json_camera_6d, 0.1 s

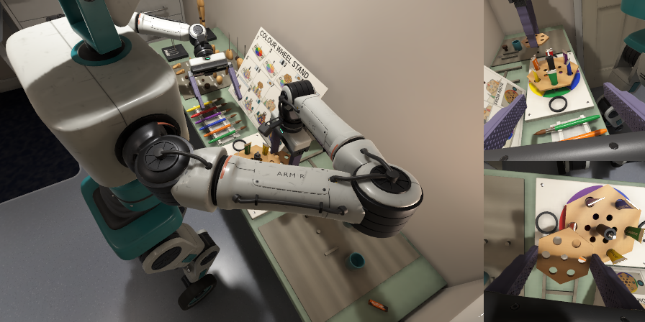R 122 2 788, -1 58 82, -41 -75 52, 85. L -73 -211 910, 33 94 -8, -92 31 -24, 128. Base. Camera 787, 2 -58 -82
{"right": {"position": [0.122, 0.002, 0.788], "rotation": [-0.914, 0.326, -0.243, -0.407, -0.749, 0.523], "gripper": 0.085}, "left": {"position": [-0.073, -0.211, 0.910], "rotation": [0.198, -0.154, -0.968, -0.922, 0.306, -0.237], "gripper": 0.128}, "base": [0.000, 0.000, 0.000]}

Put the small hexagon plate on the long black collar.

{"right": {"position": [0.079, -0.029, 0.799], "rotation": [-0.885, 0.367, -0.287, -0.465, -0.728, 0.503], "gripper": 0.074}, "left": {"position": [-0.073, -0.212, 0.910], "rotation": [0.197, -0.154, -0.968, -0.922, 0.307, -0.237], "gripper": 0.128}, "base": [0.000, 0.000, 0.000]}
